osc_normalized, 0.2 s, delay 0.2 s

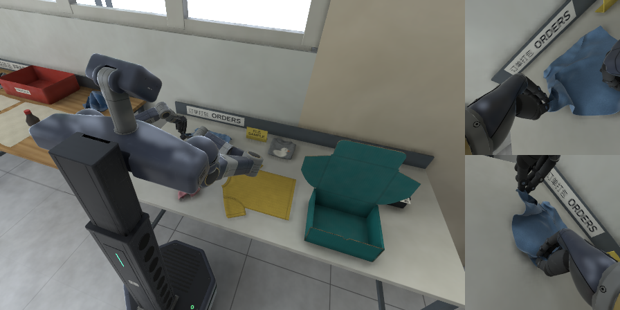R 538 7 15, 2 1 -100, 94 34 2, 2, tips 16 39 123, 21 54 124, 4 58 124, -13 54 122, -28 56 109. L 592 162 70, 1 -1 -100, -99 11 -1, 0, tips 15 -39 124, 22 -51 126, 4 -45 124, -13 -47 122, -28 -49 110. Base. Camera -417 -473 923, 72 22 -66, 33 -94 4

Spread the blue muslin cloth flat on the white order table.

[0.008, -0.016, 0.034, -0.001, 0.002, 0.014, 1.00, 0.000, 0.000, 0.000, -0.006, -0.008, 0.003, 0.000, 0.000, 0.000, 0.000, 0.000, 0.000, 0.000, 0.000, 0.000, 0.008, -0.003, 0.032, 0.000, 0.000, 0.000, 1.00, 0.000, 0.000, 0.000, 0.000, 0.000, 0.000, 0.000, 0.000, 0.000, 0.000, 0.000, 0.000, 0.000, 0.000, 0.000, 0.000, 0.000, 0.000]
